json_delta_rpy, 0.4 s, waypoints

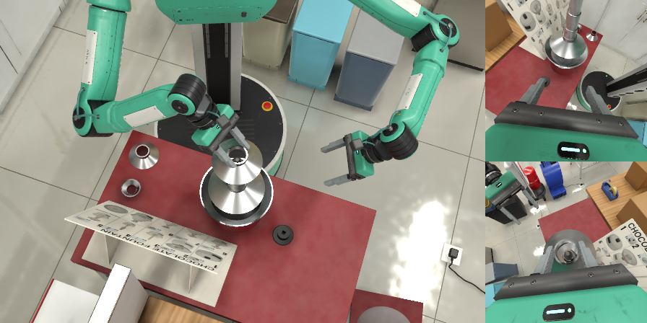R 554 35 405, 40 53 -75, 80 -60 0, 50. L 552 274 297, -2 -72 -70, -100 2 0, 85. Camera 1126 -9 1683, -40 4 -92, 6 100 2

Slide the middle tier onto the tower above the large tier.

{"right": {"position": {"x": -2.3, "y": -0.4, "z": -83.7}, "rotation": {"roll": -0.1, "pitch": -0.4, "yaw": 0.1}, "grip": 0.35}, "left": {"position": {"x": -0.3, "y": -0.4, "z": 0.2}}}
